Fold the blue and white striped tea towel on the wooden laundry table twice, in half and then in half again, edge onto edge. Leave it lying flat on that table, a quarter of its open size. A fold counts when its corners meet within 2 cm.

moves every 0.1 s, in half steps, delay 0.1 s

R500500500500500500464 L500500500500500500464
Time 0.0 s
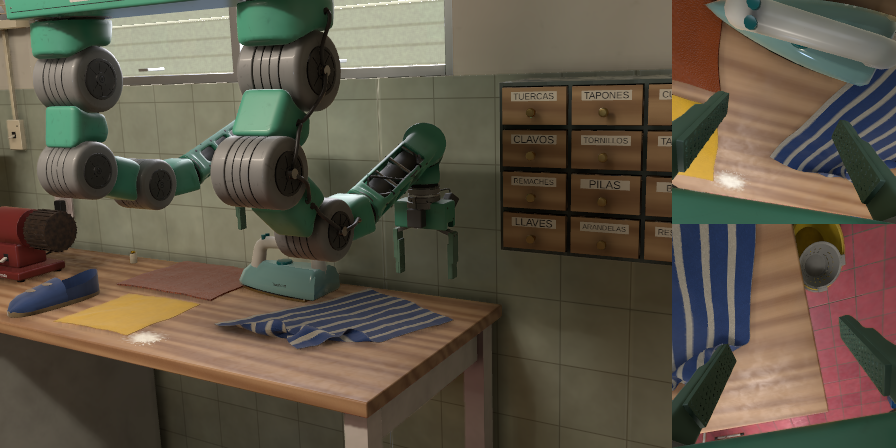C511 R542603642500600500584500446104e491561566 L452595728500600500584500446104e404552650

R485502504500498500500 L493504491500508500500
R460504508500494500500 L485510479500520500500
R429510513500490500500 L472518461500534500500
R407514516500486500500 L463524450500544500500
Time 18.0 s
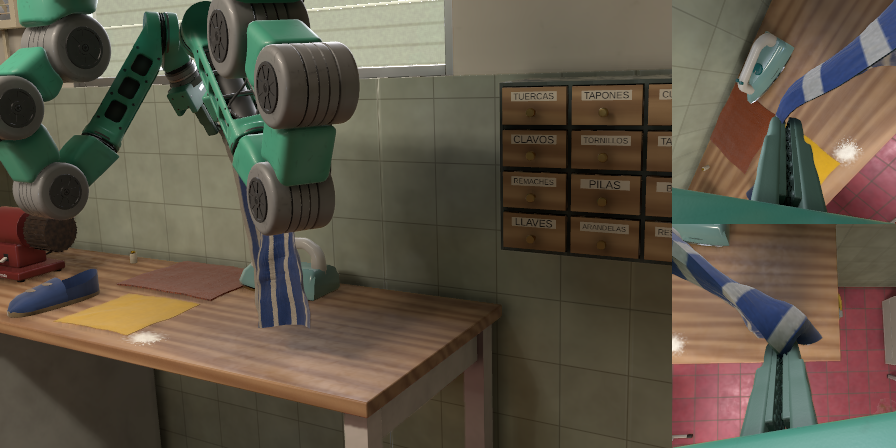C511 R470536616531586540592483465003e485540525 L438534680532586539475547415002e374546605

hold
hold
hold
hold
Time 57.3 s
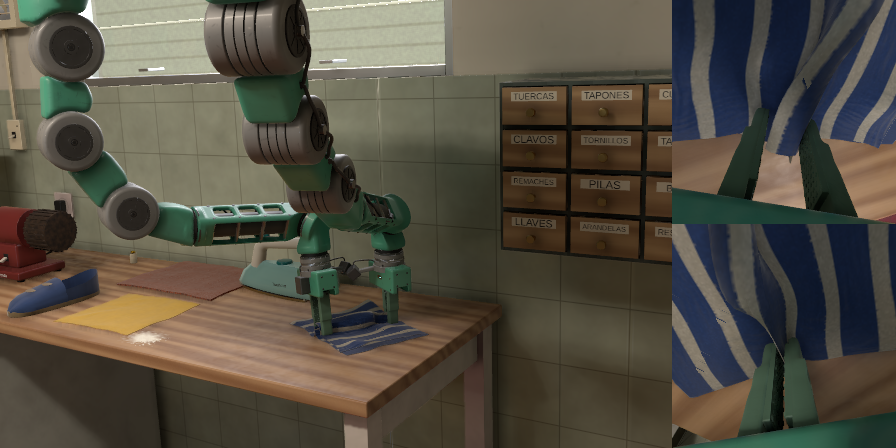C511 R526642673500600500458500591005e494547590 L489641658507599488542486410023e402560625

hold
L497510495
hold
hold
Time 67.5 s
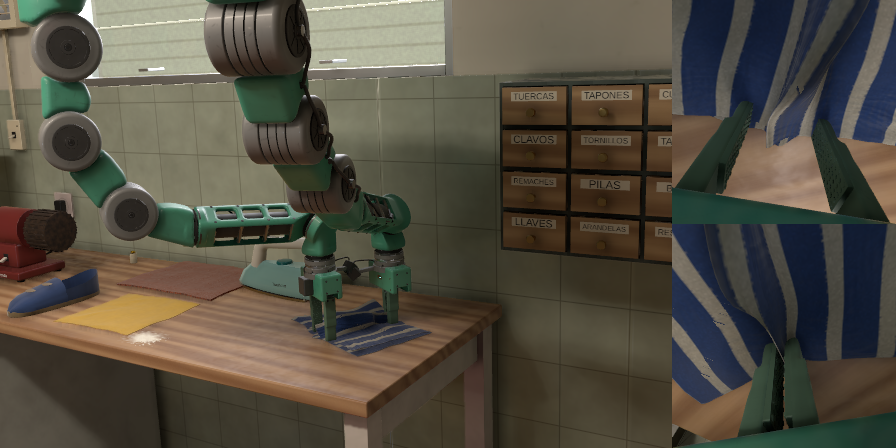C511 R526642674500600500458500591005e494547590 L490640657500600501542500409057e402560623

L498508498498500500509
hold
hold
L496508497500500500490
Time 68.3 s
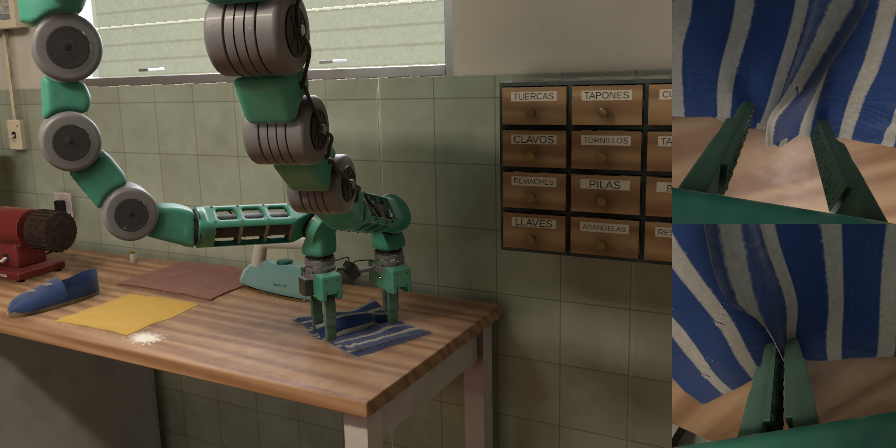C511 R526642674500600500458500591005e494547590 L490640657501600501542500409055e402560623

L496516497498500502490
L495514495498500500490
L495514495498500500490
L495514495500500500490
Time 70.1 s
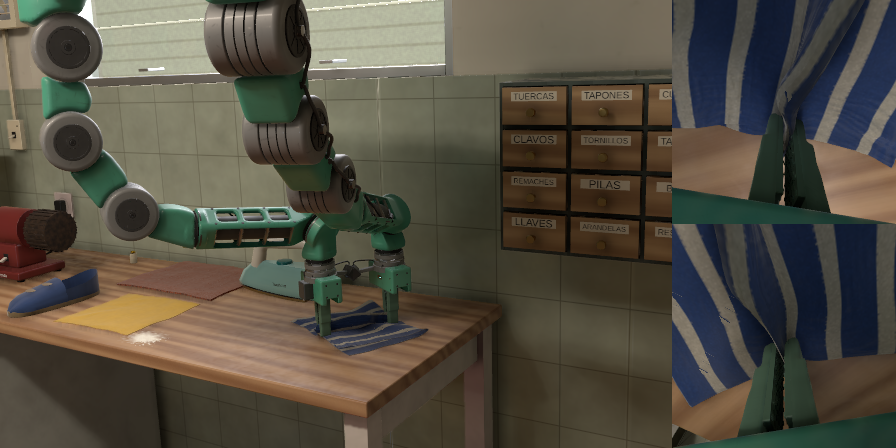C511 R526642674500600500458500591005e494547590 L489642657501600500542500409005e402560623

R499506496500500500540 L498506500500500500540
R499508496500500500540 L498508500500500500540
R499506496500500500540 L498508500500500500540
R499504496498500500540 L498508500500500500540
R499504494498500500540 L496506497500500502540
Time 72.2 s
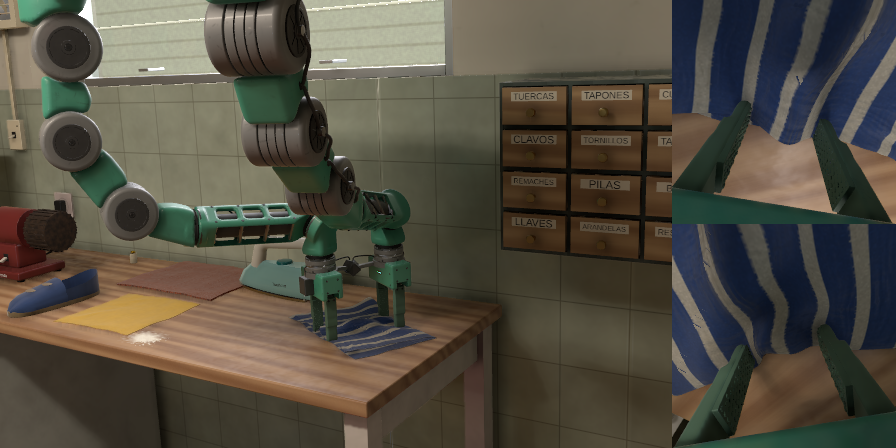C511 R526640674501600501458500591061e494548589 L490640658501600501542500409059e402560623

R497502495
R499500496 L497502495
hold
L496502497
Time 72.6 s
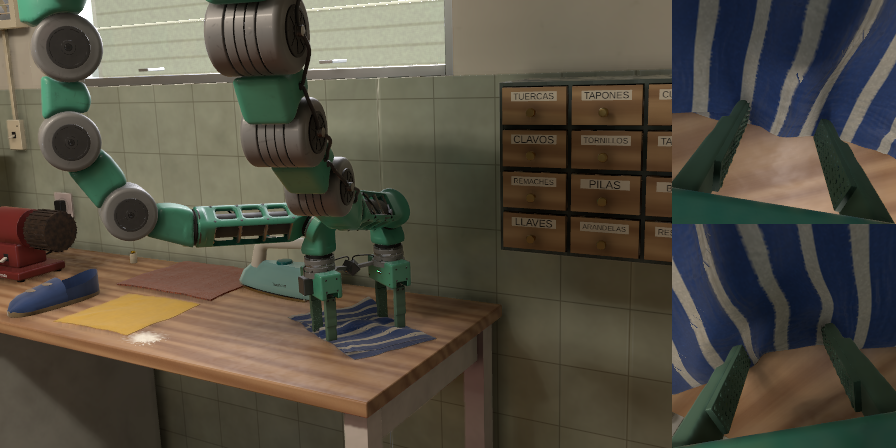C511 R526639674501600501458500591077e493548588 L490639657502600499542499409068e402560623

hold
hold
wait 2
R497504495498500500510
hold
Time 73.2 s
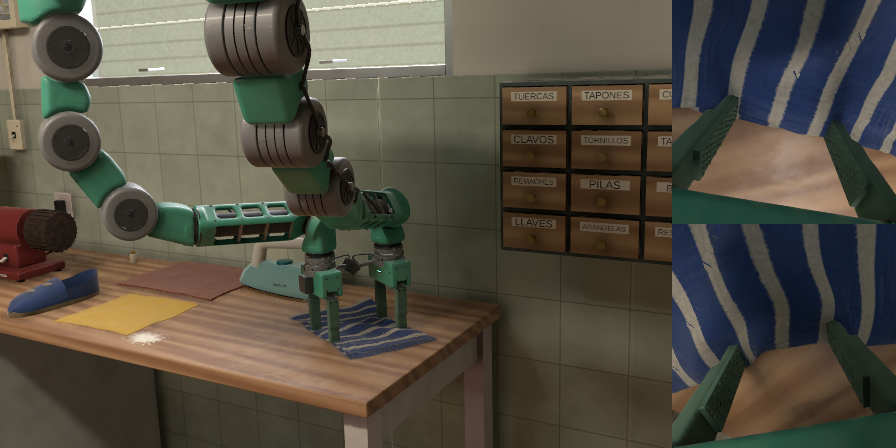C511 R526639674501600501458500591079e493548589 L490638657501600500542499409085e402560623

hold
R498502498
hold
hold
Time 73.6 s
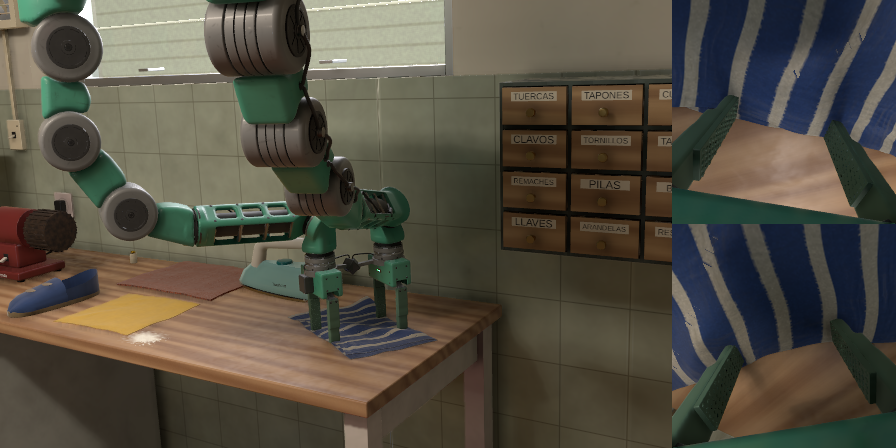C511 R526639674501600500458500591088e493547589 L490638657501600500542499409085e402560623

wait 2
R497496495 L494498499
R496486497 L494488499500500502500
R496476501 L493478503
R497470510 L499470506
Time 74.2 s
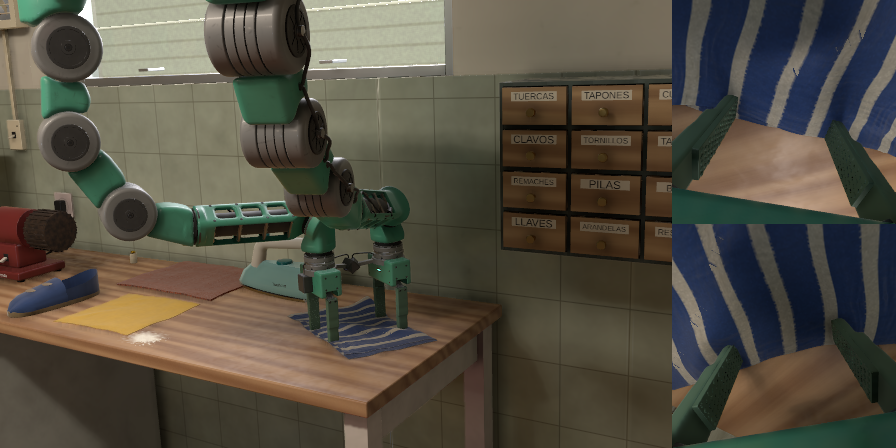C511 R525637673501600500458500591089e493548588 L489637657500600500542500409086e401560623

R496474514 L498472512
R494482513 L496480512
R495490509 L495490509
L497496504
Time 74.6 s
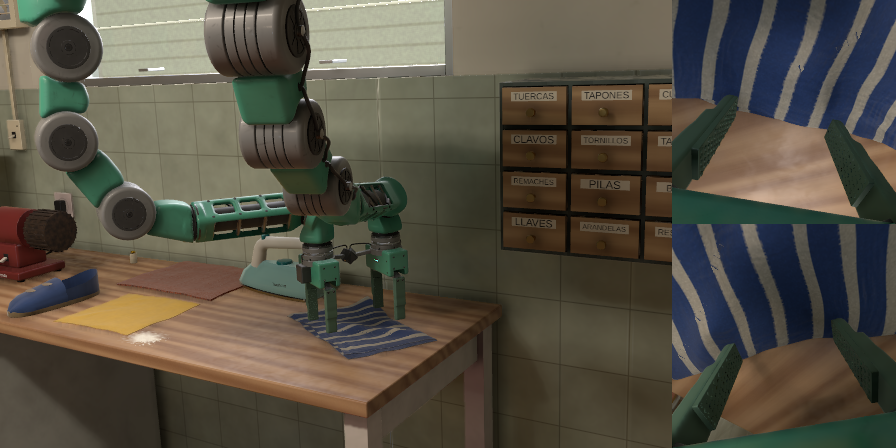C511 R525633675501600500458500591089e493547589 L488633659501600500542499409086e401560623

hold
hold
hold
R502502500502500500471 L499502506500500500473
R504504501 L497506508
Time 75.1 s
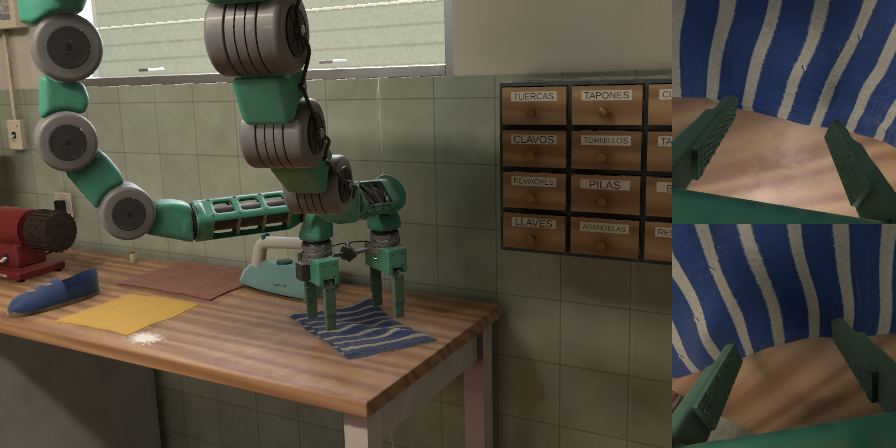C511 R524632676501600500458500591089e493547589 L488632659501600500542499409086e401560623

R504506501 L497508508
R502508500 L499508504
R500510500 L500508502
R500512500 L500512500
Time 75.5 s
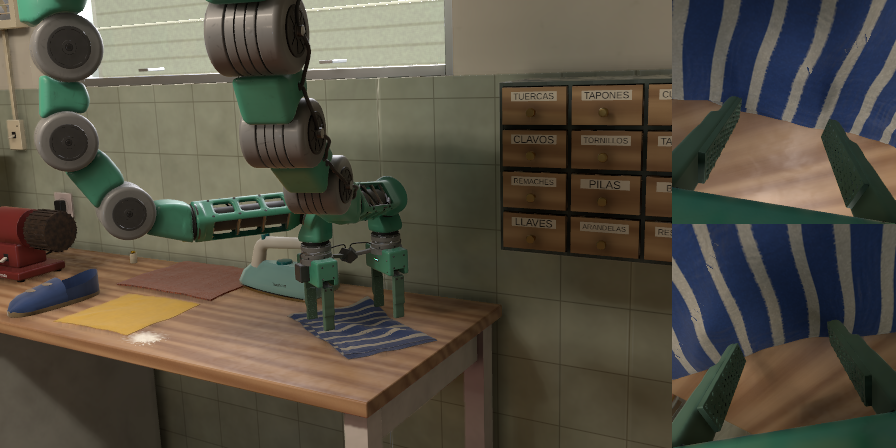C511 R525634676501600501458500591073e493547589 L488634660501600500542499409070e401560624

R500516500 L500516500
R500520500 L502518500
R500522500 L502520500
R500522500 L498522498
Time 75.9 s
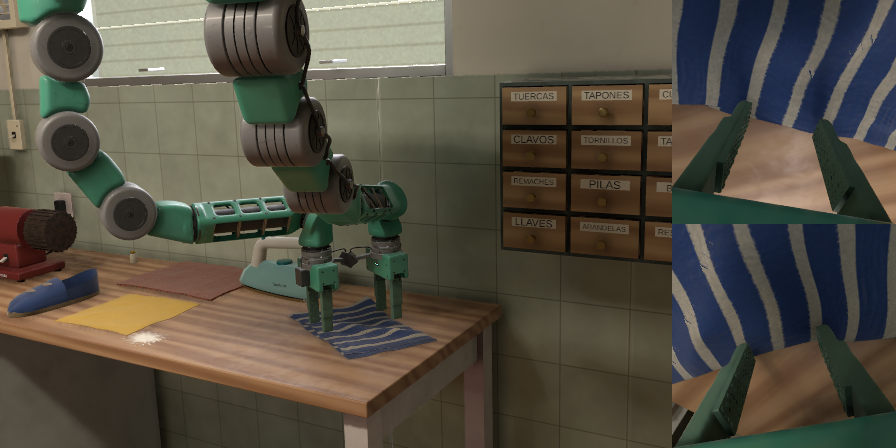C511 R525637676501600500458500591060e493546590 L488636660501600500542499409059e402560624

R500518502 L498520500
R500518498 L500516500
hold
L500506500
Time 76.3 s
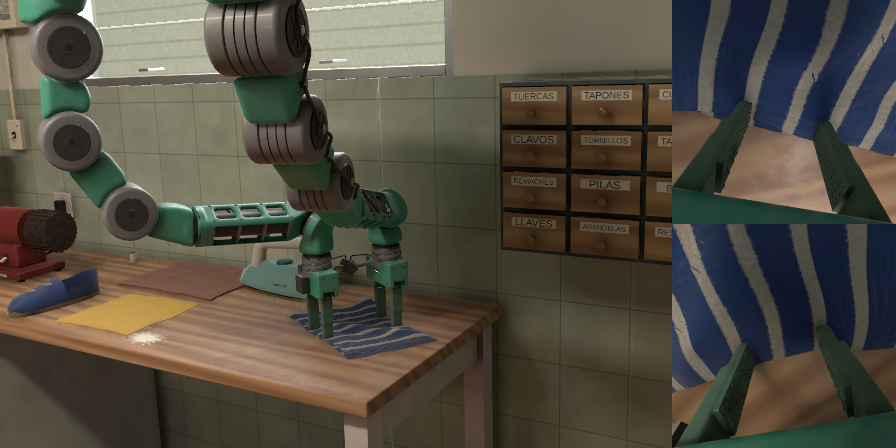C511 R525640676501600501458500591060e494546591 L488640660501600500542500409059e402560624

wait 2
R500506498500500500464 L498508498500500500465
hold
R500508498 L498510498
R498510498 L498512498
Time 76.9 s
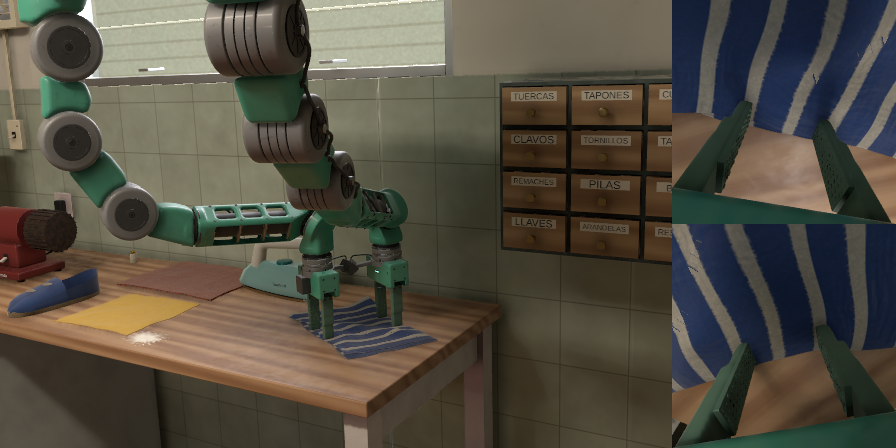C511 R525640676501600501458500591058e494546592 L488640660501600500542500409059e402560624

R498512498 L498514498
R498510498 L496514497
R498508498 L494514497
R498506498
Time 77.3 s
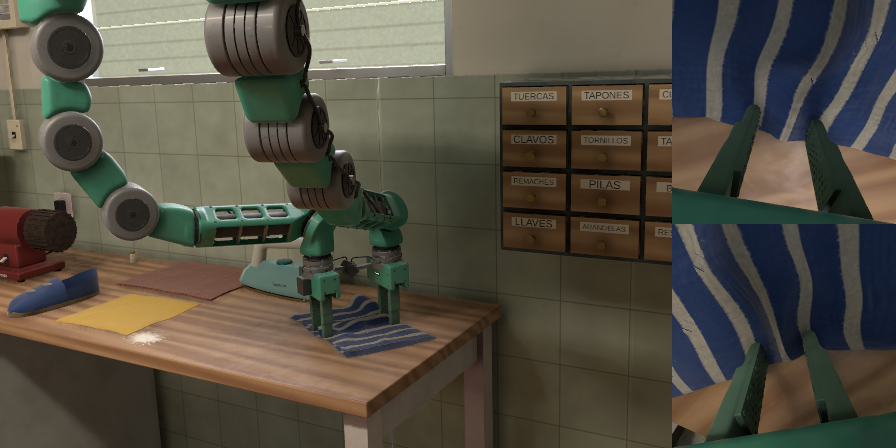C511 R525641676501600501458500591026e494545592 L489641661501600500542500409034e402560624

hold
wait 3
R498504498502500502538 L496506499502500502538
R498502500 L496504499504500503500
R498500500504500503500 L496502499
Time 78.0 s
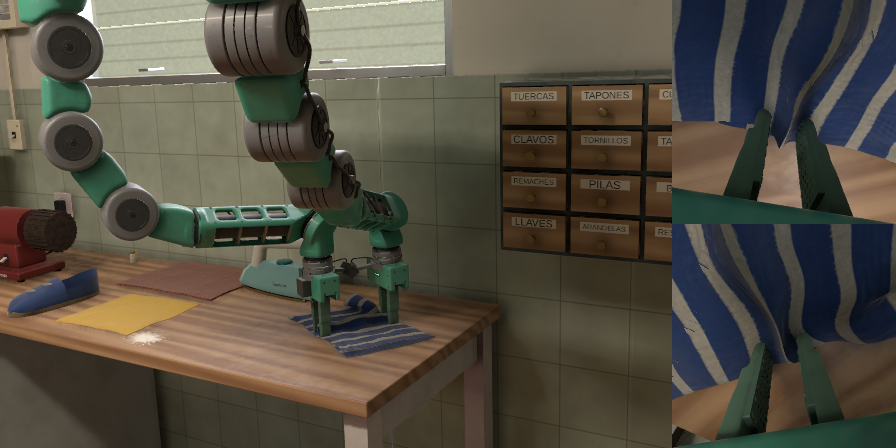C511 R525641676500600501458499591024e494546592 L488641661501600501542500409024e402560624

R498498500 L496500499502500502500
R498496500 L496500499
R498496498 L496498499
L496500497
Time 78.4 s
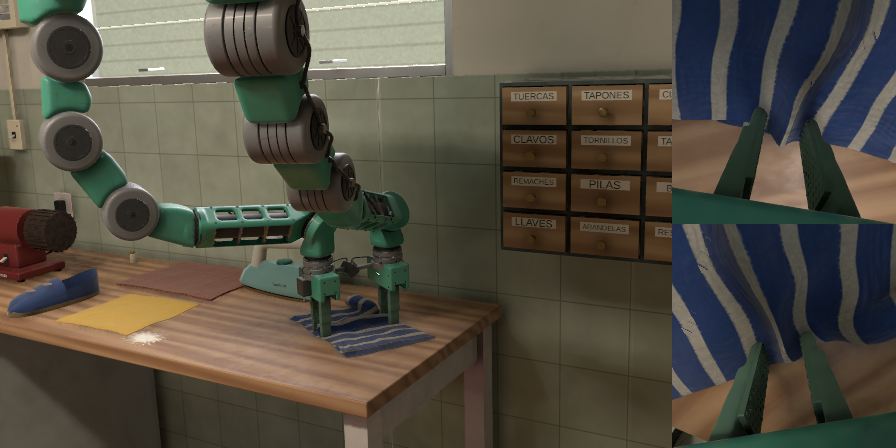C511 R525641676499600503458497591038e494546591 L488640661500600502542502409039e402560624

R501500496
L497506495
hold
hold
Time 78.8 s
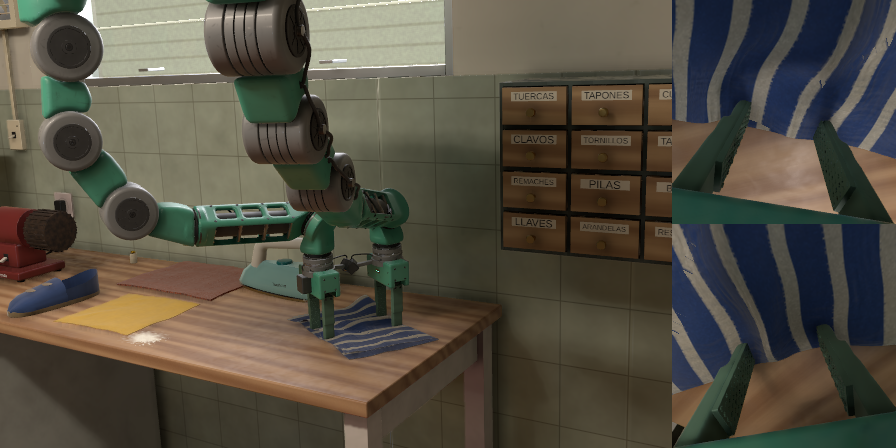C511 R525640677499600502459498591061e494546591 L488639661500600502542501409061e402560624

hold
R499504494 L497504495
R499484494498498500500 L497486495
R499458494 L497460495
R500422500 L498424498500500500500
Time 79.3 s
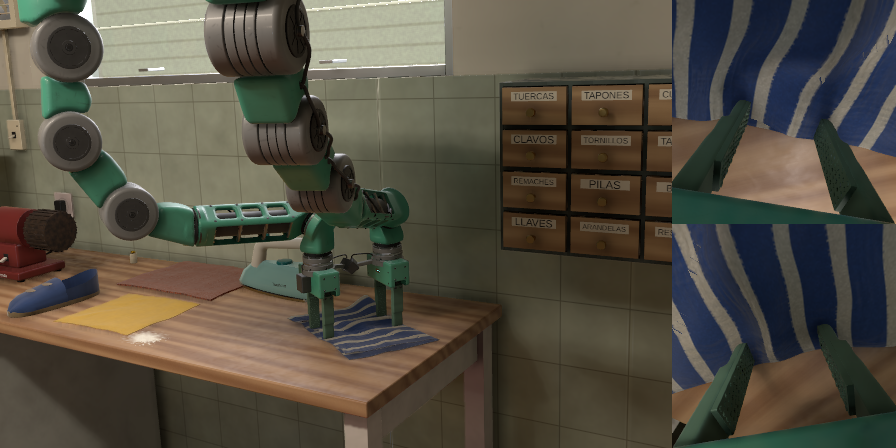C511 R525637676500600501458499591062e493547590 L488637660499600501542501409062e402560623

R500402502498500500500 L502400500498500498500
R500402500 L500402500
R500416500 L498418500
R500450498498500500500 L500450500498500502500
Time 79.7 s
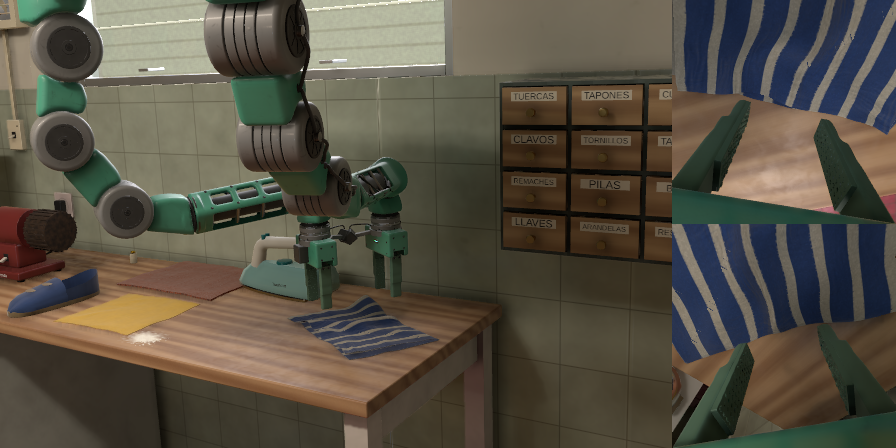C511 R525619676500600501458499591062e492547587 L488619660501600501542500409062e400559623

R500478500 L500478498
hold
hold
hold
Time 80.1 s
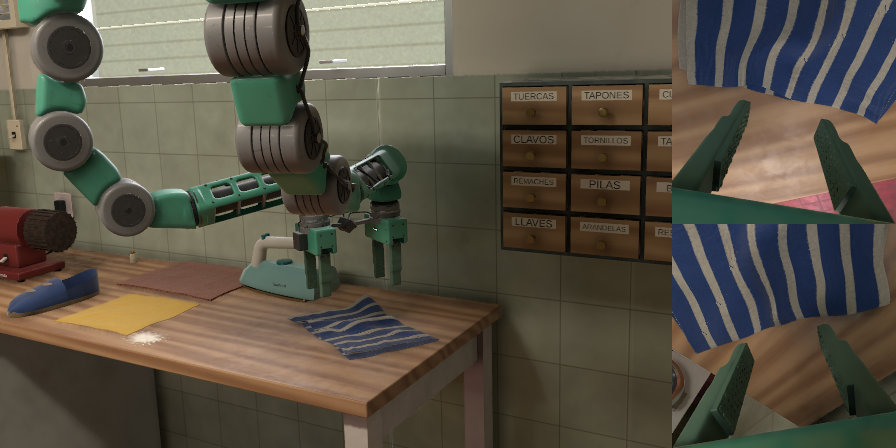C511 R525617676500600500458500591062e492547587 L488617660500600500542500409062e401558623

R502510500500500500530 L502514527500500500460
R504522499 L506526555500500500460
R508534499 L507540584500500500460
R510538500 L510544593
R508542499 L507550598
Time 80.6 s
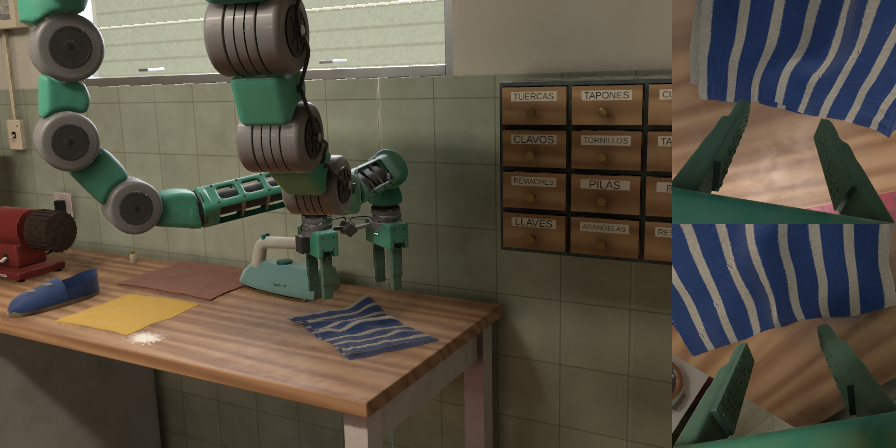C511 R526621676500600500458500591063e493547588 L489622671500600499542499409062e406557628

R506542499 L508552596502500498460
R506552501 L506560582502500498460
R504562499 L505568559502500498467
R504560499 L503564533
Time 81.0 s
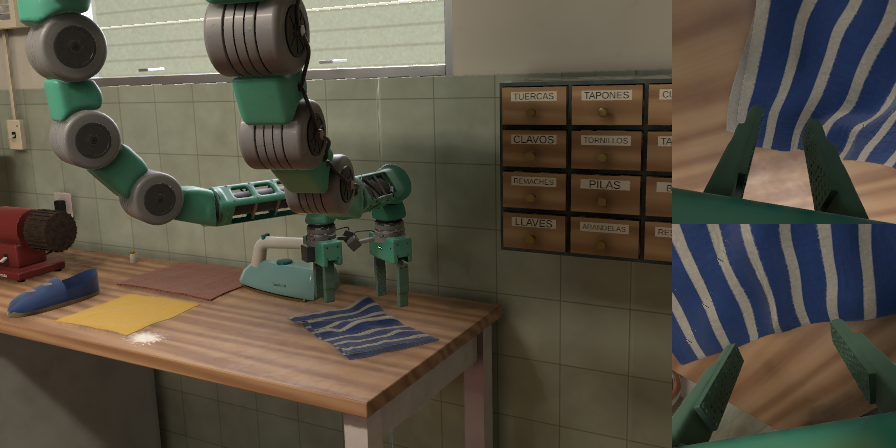C511 R527630676500600500458500591092e494546590 L490632688500600500542500409029e413555636

R502546498 L500550514
R500530500 L499534504
R498522500 L500524502
L502514502500500500500
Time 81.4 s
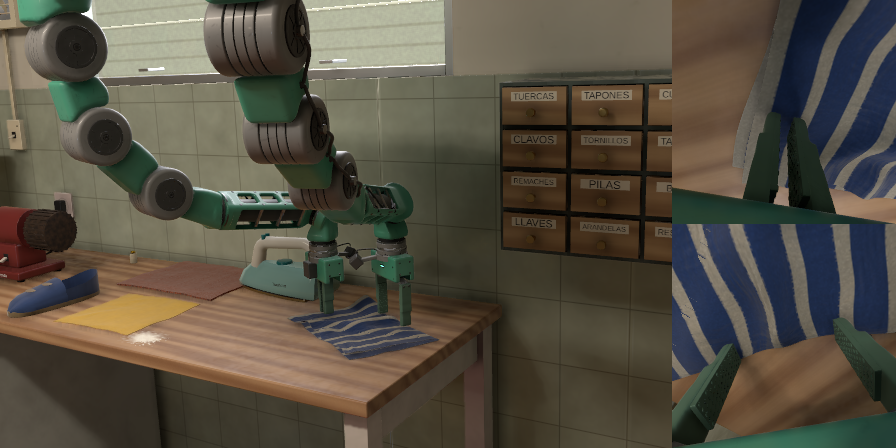C511 R527638675500600500458500591092e495545591 L490641691500600500542500409009e415554638

L505504507
L505504509
L504504511
L504502511
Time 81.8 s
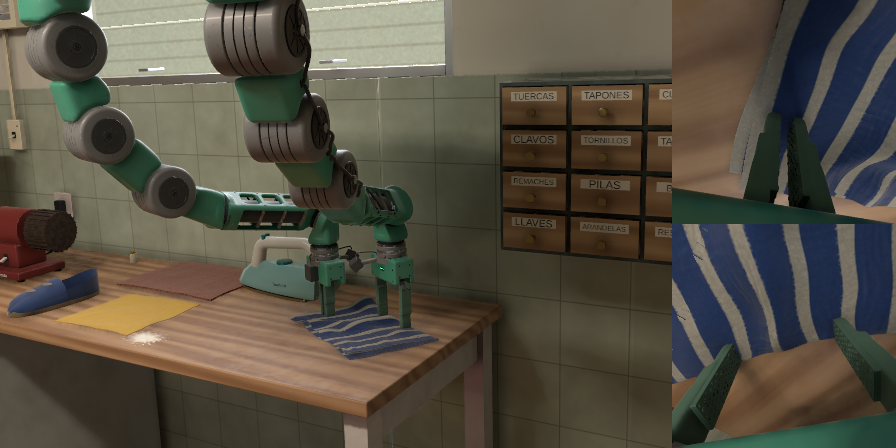C511 R527638676500600500458500591092e495545592 L491642692501600500542500409009e417553639

L504502511
L501496506
L500486502
L497464495
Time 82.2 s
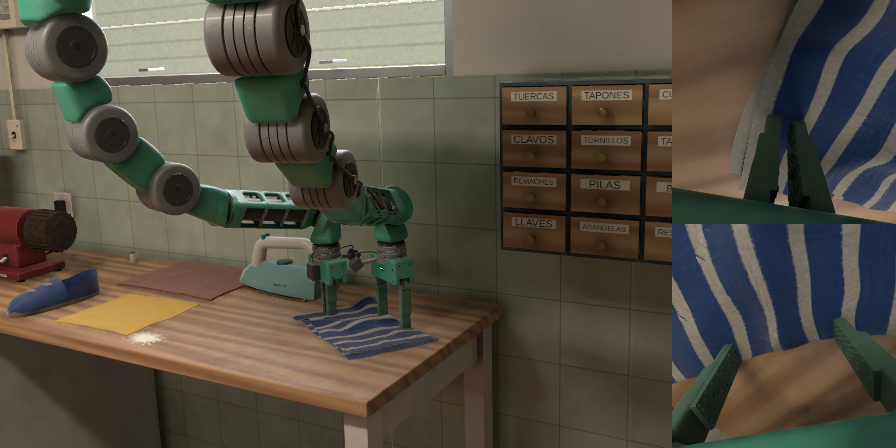C511 R527638676500600500458500591092e495545592 L492642694500600500542500409009e418553640

L496444487
L489428464
L485422441
L480426420
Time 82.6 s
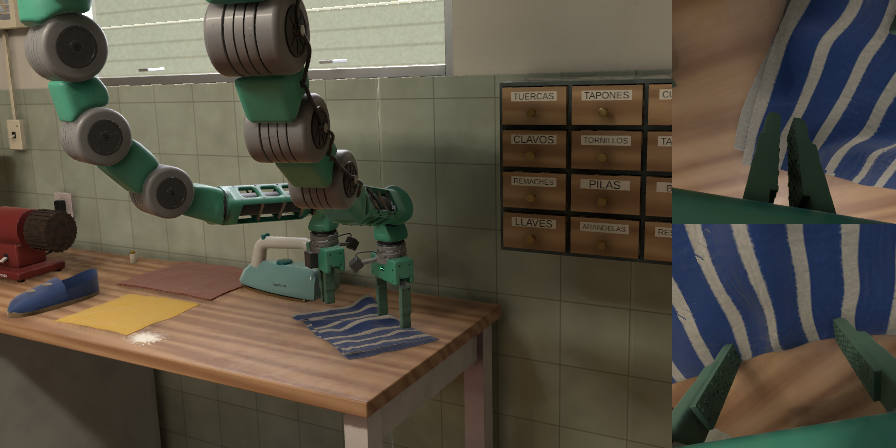C511 R527638676500600500458500591092e495545592 L491631690501600500542500409009e412555635

Re498504498 L477434410e449508450
L479446414
L483458429
R500506498 L489476456
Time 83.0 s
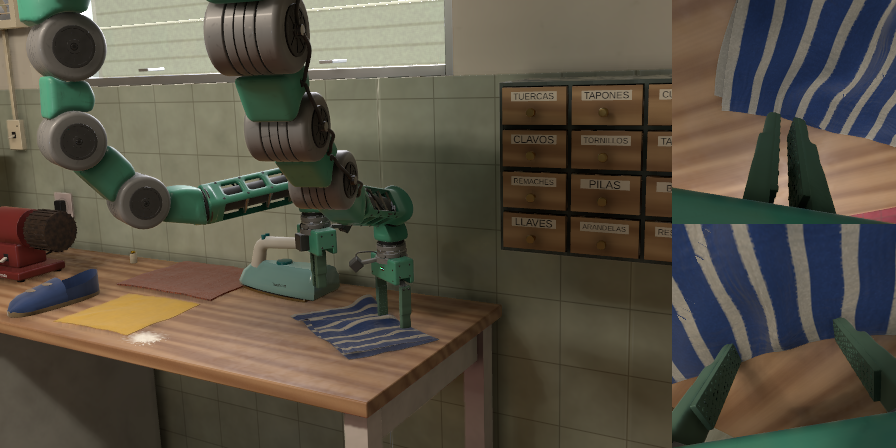C511 R527638676500600500458500591092e495545592 L487619674501600501542500409009e403557627

hold
hold
hold
L500500500
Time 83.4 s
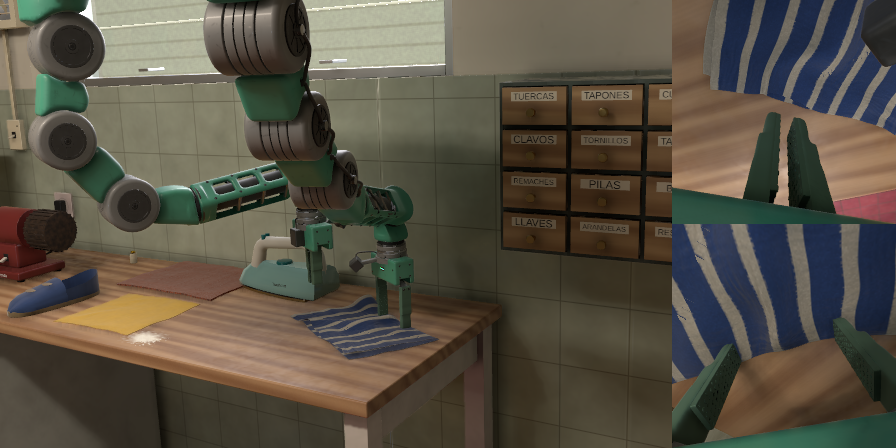C511 R527638676500600500458500591092e495545592 L486617671501600500542500409009e402557626

L501508492500500500540
L505520483500500500540
L507534469500500500540
L507542465500500500540
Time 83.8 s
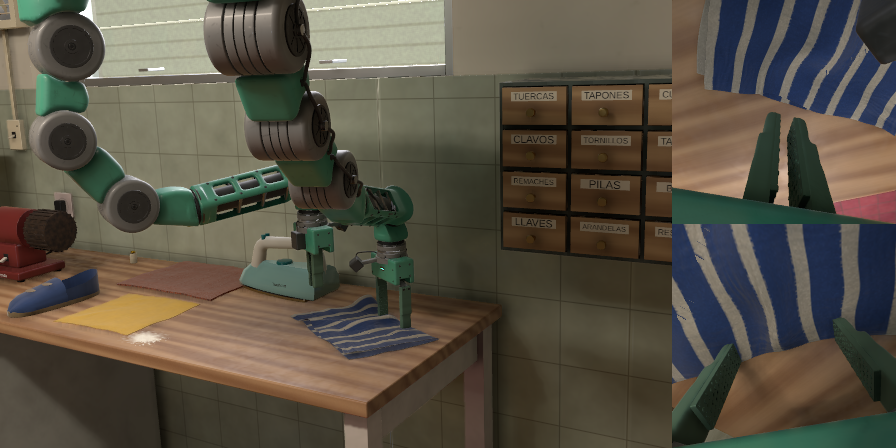C511 R527638676500600500458500591092e495545592 L487620668500600500542500409011e402557625

L509544465500500500540
L509546469500500500540
L508550475500500500540
L505554479500500500540
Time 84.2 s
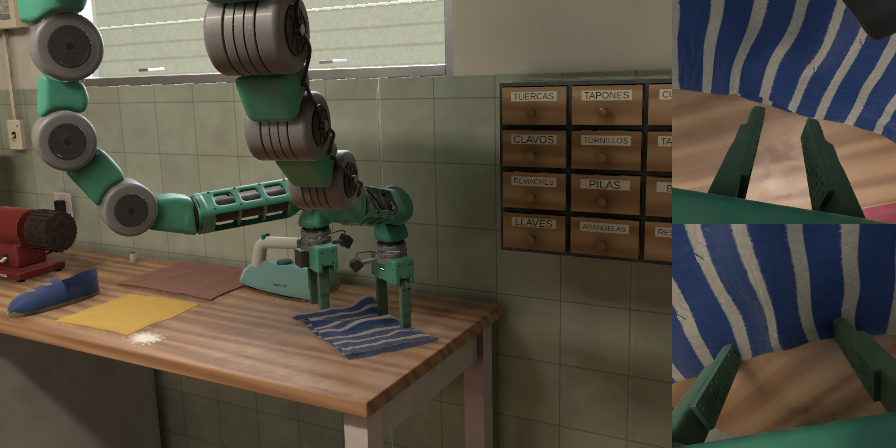C511 R527638676500600500458500591092e495545592 L488629662500600500542500409044e402559624

L502550488500500500540
L501540494500500498539
L500532498
L500526498
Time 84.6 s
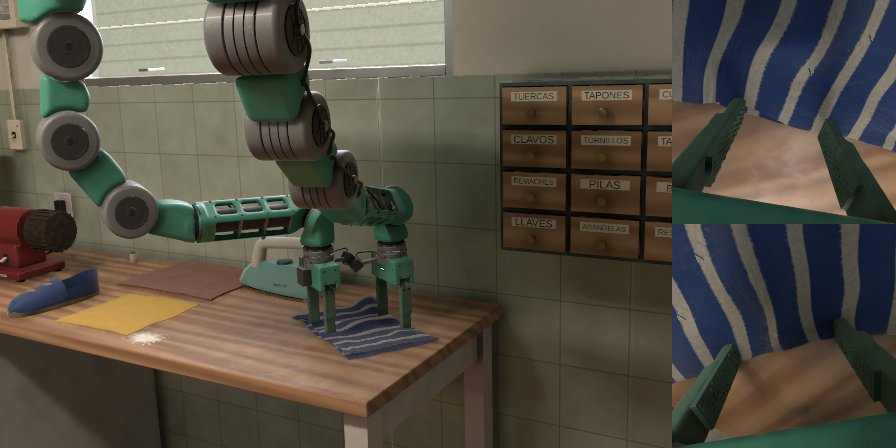C511 R527638676500600500458500591092e495545592 L489637660501600500542500409080e402560624

L500518500
hold
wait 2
R498506498500500500474 L496508499500500502475
R498508498 L498510500
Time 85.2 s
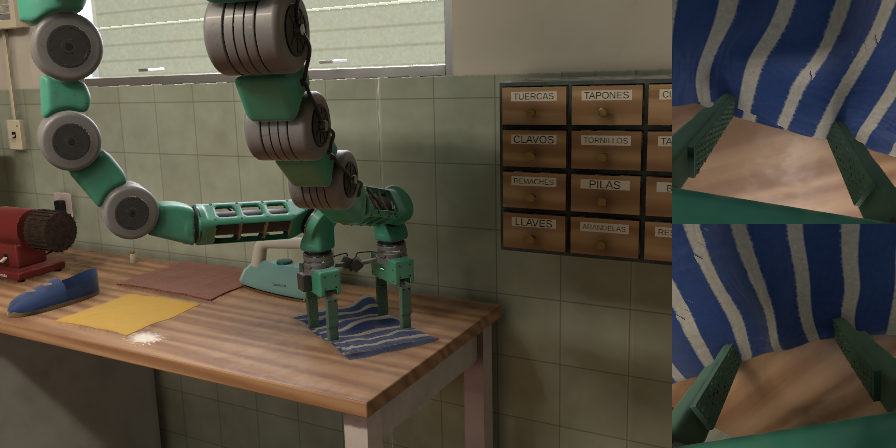C511 R527638676500600500458500591092e495545592 L489638660501600500542500409091e402560624

R498510498 L498512500
R498512498 L496514499
R498514498 L496516499
hold
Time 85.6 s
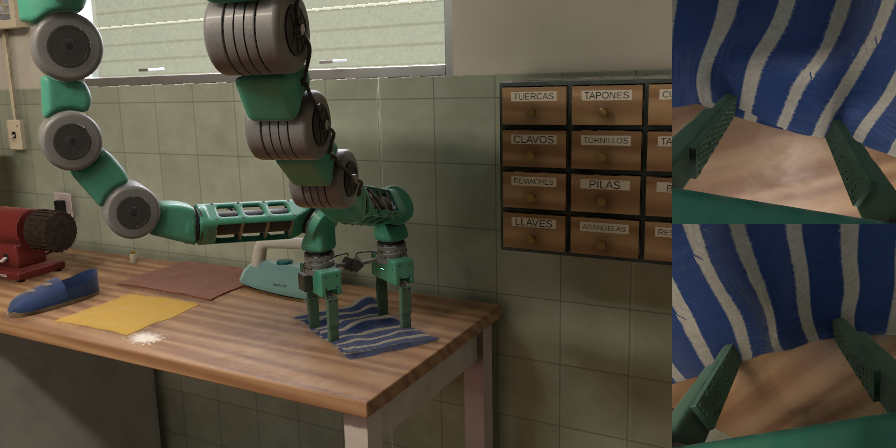C511 R528639676500600500458500591086e495545592 L489639660501600500542500409082e403560624

hold
hold
hold
hold
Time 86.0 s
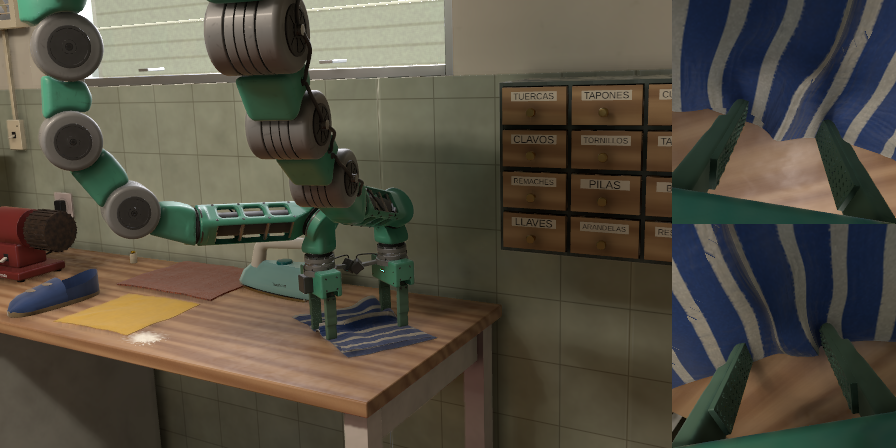C511 R528640676500600500458500591066e495545593 L489639660501600500542500409066e403560624

hold
R496500497511500506504
R496494499523500510500
R496490497530500513500
R498490498528500514500
R498494498521500511500
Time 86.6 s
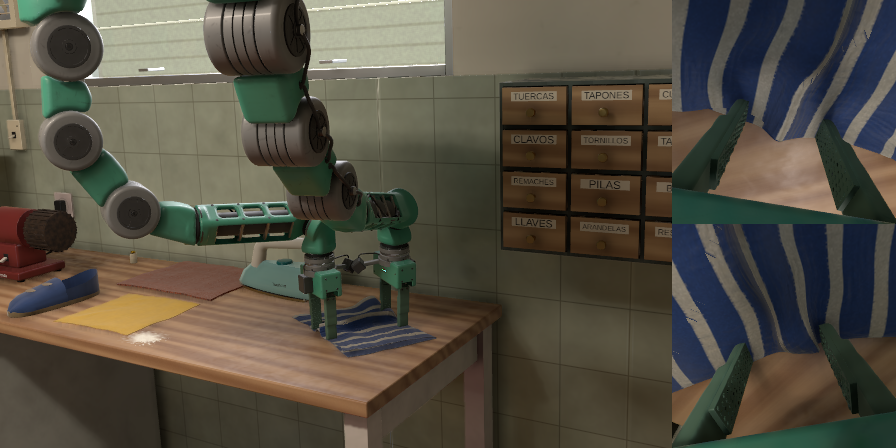C511 R527638676495599514458486590066e494552583 L489639661501600500542500409066e403560624

hold
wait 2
R496504497
hold
hold
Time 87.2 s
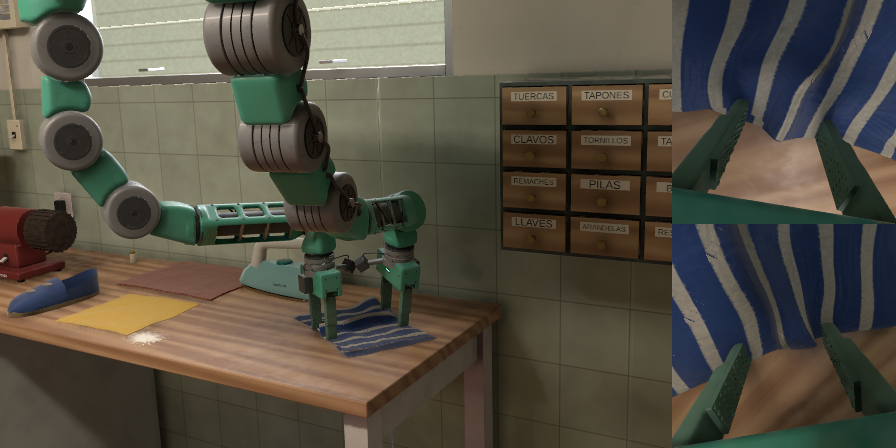C511 R527637676491598520459478589070e494553580 L489639661501600500542500409066e403560624

R501510496502500500484e499520494 Le500498500
R501510494
R500508488
R500510486500500500500
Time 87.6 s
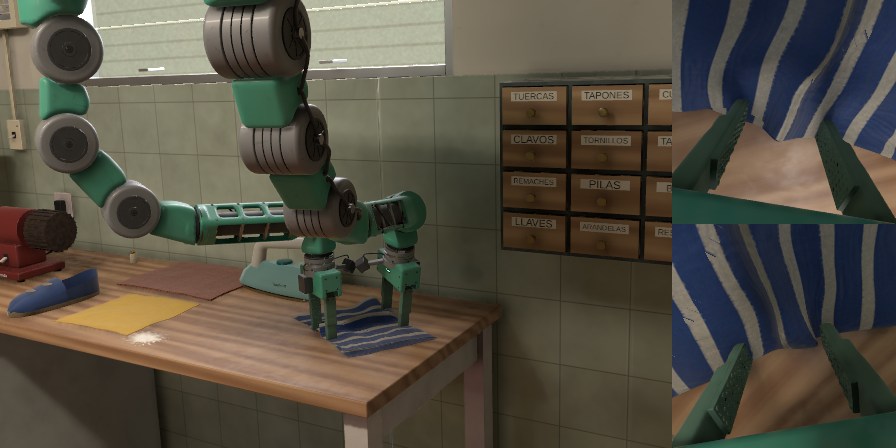C511 R528637676492598520459478589061e493555579 L489639661501600500542500409066e403559624

R500510490498500500500
R503506496498500500497
hold
hold
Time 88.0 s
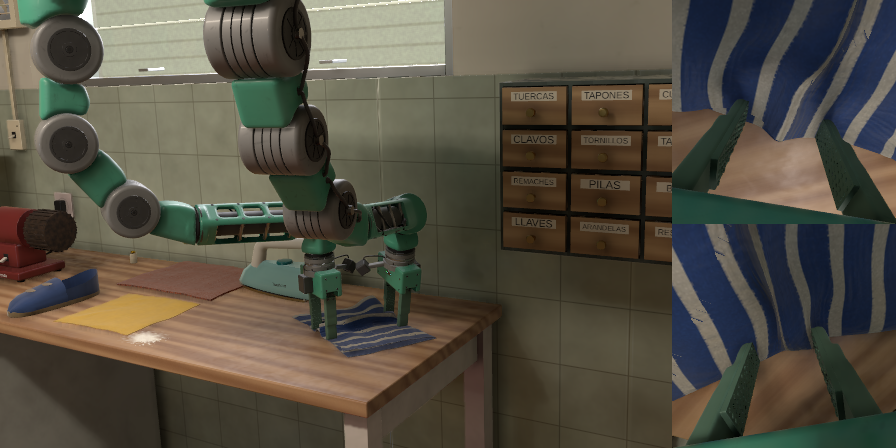C511 R528638675492598519459479589051e493555579 L489639661501600500542500409066e403559624

R499504496498500500496
R499506496492500497500 L494500497
R501508496487500494500 L492492497
R501510496481500491500 L495484495
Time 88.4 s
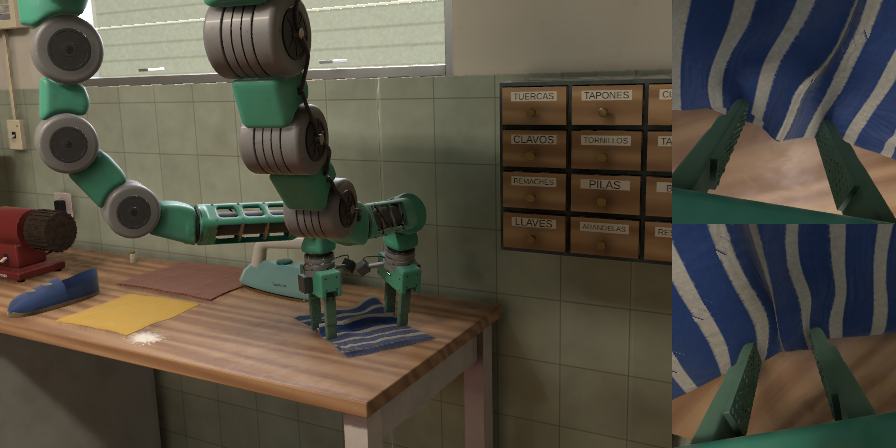C511 R528639674493599515459483590047e494554581 L489639660500600500542500409066e402559624

R501510494479500491500 L499480496
R501510494479500491500 L501482496
R501510494481500491500 L500486498
hold
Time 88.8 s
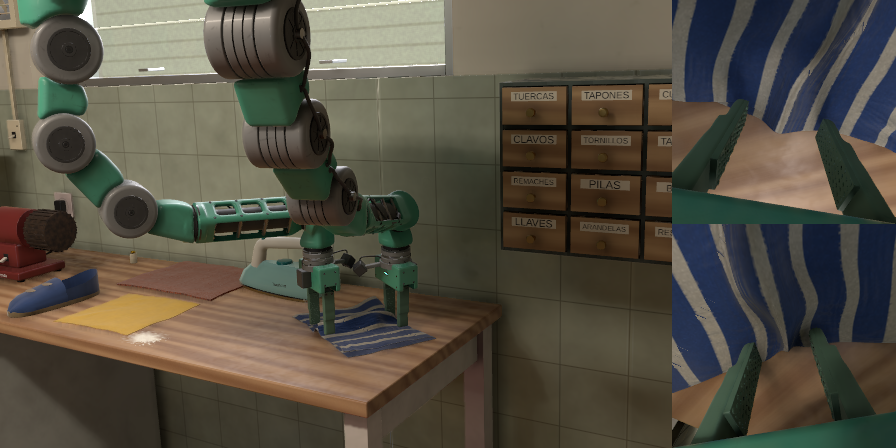C511 R528640674499600503458497591046e495550588 L489636660500600500542500409066e402559624

R498504498494500497500
L498500498
hold
hold
hold
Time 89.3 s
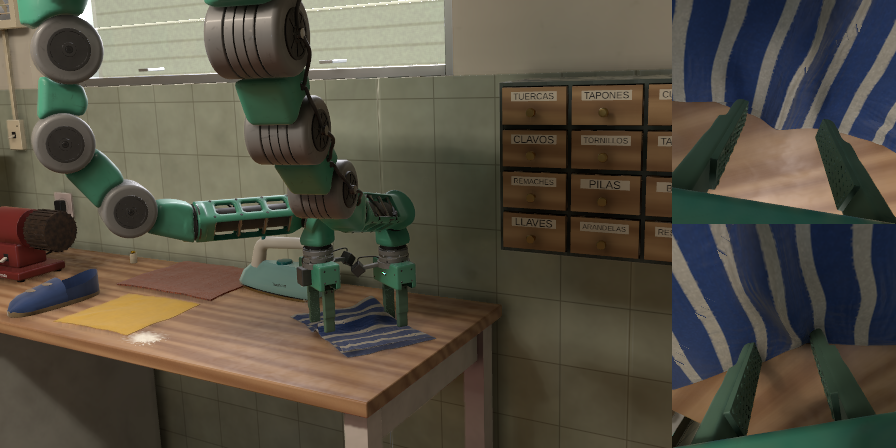C511 R528640673500600500458500591046e495549589 L489635660500600500542500409066e402559623

Re502492502
hold
hold
hold
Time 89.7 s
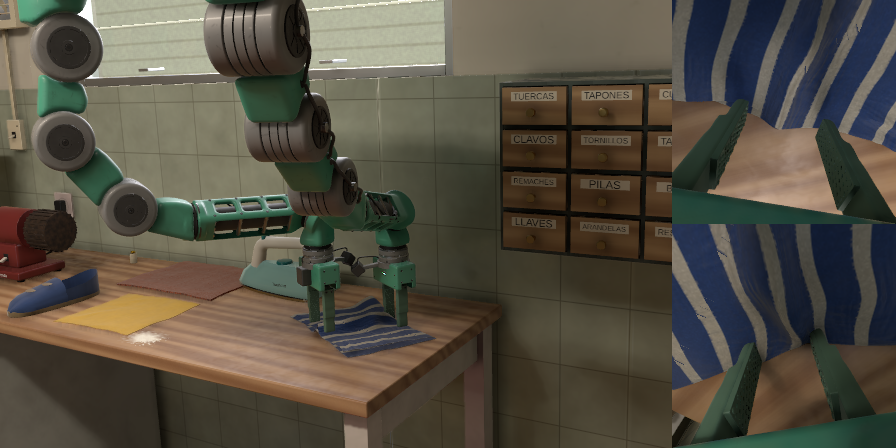C511 R528640673500600500458500591046e495548590 L489635660500600500542500409066e402558624

hold
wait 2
R500502502489500494490 L500502502500500500467
R500500502477500490490 L501502504
R497500506474500488490
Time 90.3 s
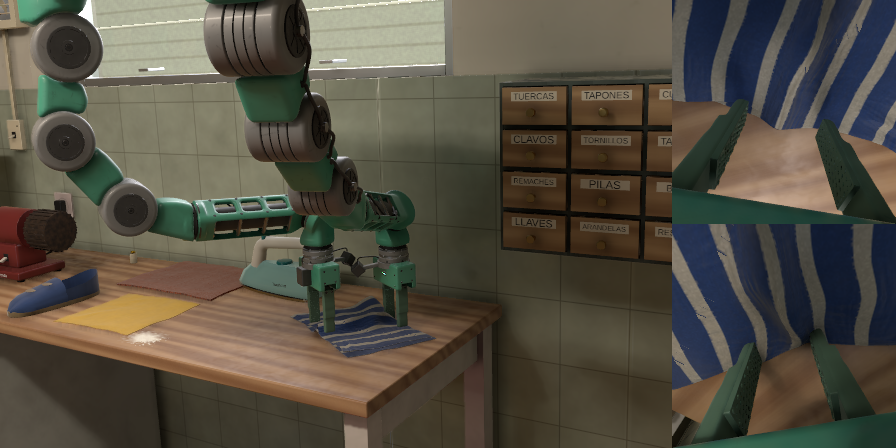C511 R528640674502600496458504591046e496544595 L488635659500600500542500409066e402558624

R497504506477500488500e515390601 L501500504
R494504499483500491500 L500504500
R495500493487500494495
hold
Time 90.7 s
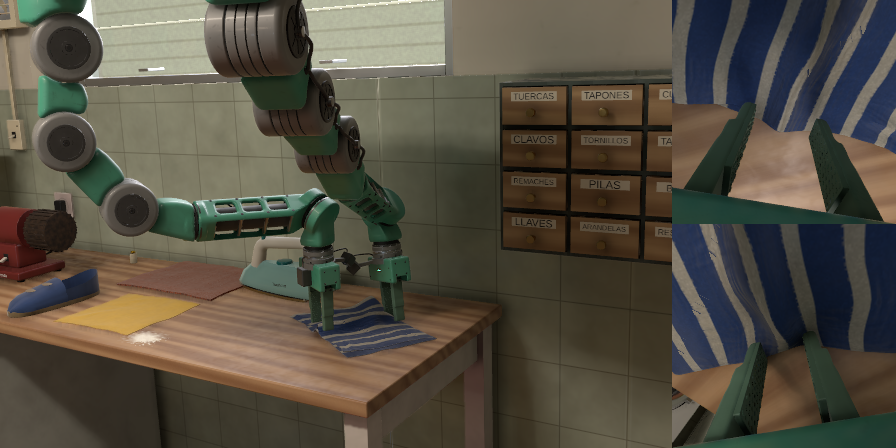C511 R528640675508598484459518589033e498529609 L489636661500600500542500409043e402559624

R497500495
hold
hold
R500506500506500501500e495534477 L498506498
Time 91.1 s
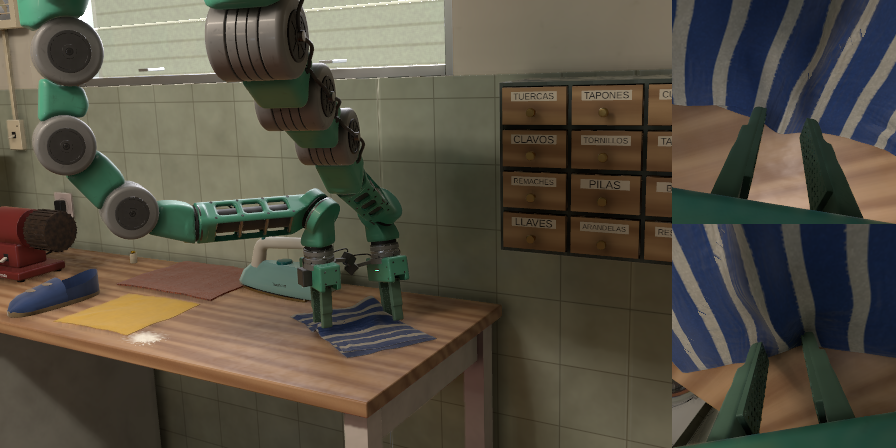C511 R528640674509598481459520589032e497529609 L489636660500600500542500409033e402560624

R502508502512500504500e491564450 L498512498
R500508500515500506500e490578436 L498516498
R500508500517500509500e492576434 L500520500
R500508500521500509500 L500520502
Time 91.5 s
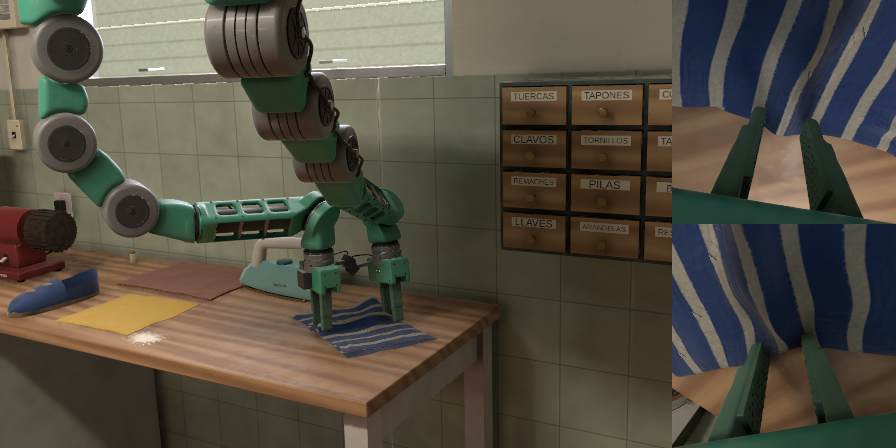C511 R528640675506599488459513590031e496541599 L489638660500600500542500409033e403559624

R500508500519500509500 L500518500
R500506498515500506500 L500514498
R500506500 L500510500
L498510500
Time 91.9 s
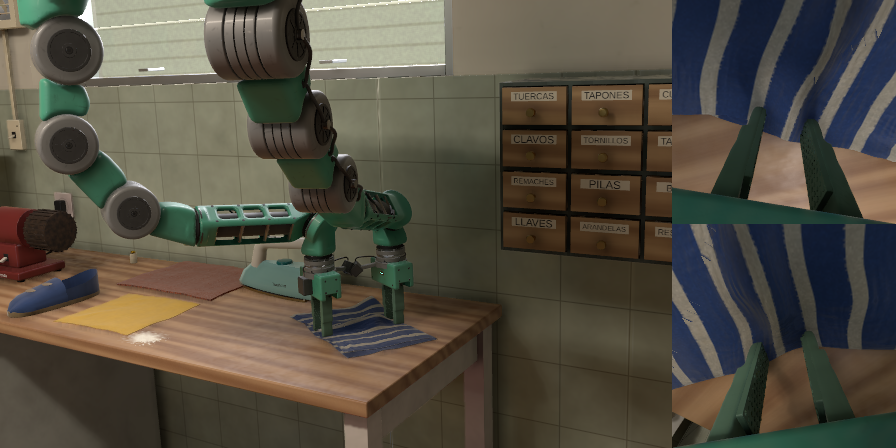C511 R528641675501600499458501591032e495548591 L489641660500600500542500409033e403560624

hold
hold
R500506498502500500490 L498508500500500500490
R500506498502500500490 L498510500500500500490
R500506498500500500490 L496510499500500500490
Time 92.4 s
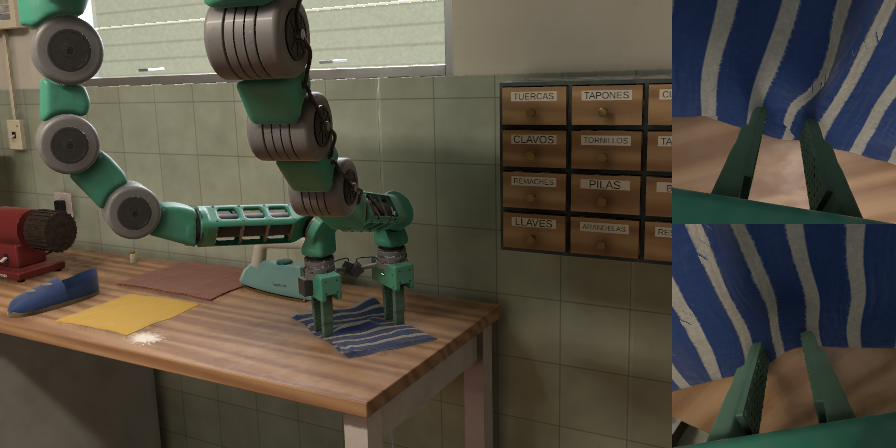C511 R528641675500600500459500591032e495549591 L489641660501600500542500409033e403560624

hold
hold
R498506500502498500490 L496508497500500502490
hold
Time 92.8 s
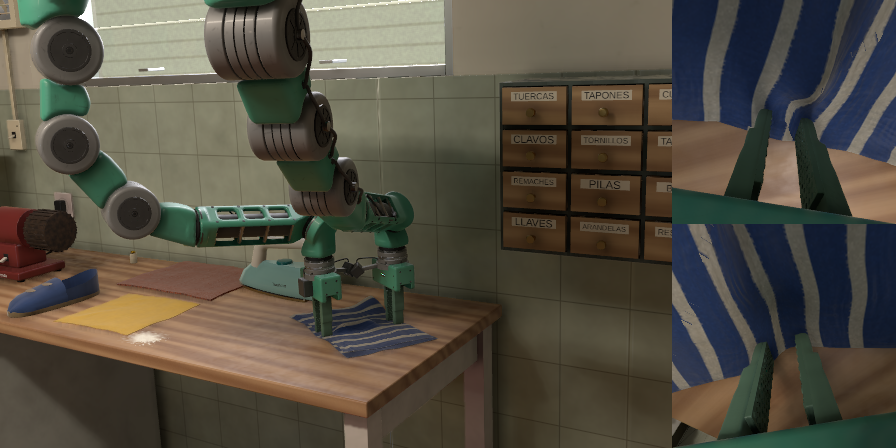C511 R528642675500600500458500591019e495548591 L489641660501600500542500409019e403560624

R498502500500500500497 L498506500500500500497
L496504499
R498500502500500500500 L496504499
R500502500
